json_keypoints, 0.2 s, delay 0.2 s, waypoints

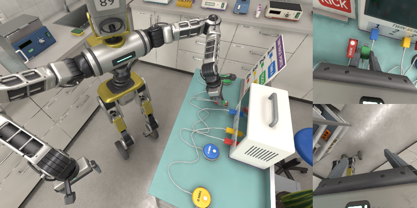R 401 -385 82, 0 0 -100, 0 -100 0, 110. L 462 338 71, 43 26 -87, 52 -86 0, 25. Base. Camera 688 -234 731, -50 35 -79, 60 80 -2
{"right": {"points": [400.8, -385.2, 201.8, 400.8, -320.3, 81.7, 400.8, -450.3, 81.8]}, "left": {"points": [410.4, 307.3, 175.0, 473.2, 319.3, 71.0, 450.0, 357.6, 71.1]}, "base": [0.0, 0.0, 0.000]}

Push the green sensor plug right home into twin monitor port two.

{"right": {"points": [400.6, -384.9, 202.1, 400.6, -319.9, 82.1, 400.6, -449.9, 82.1]}, "left": {"points": [436.4, 264.6, 174.6, 496.9, 280.3, 70.7, 478.8, 310.5, 70.6]}, "base": [-0.5, -0.1, 0.000]}
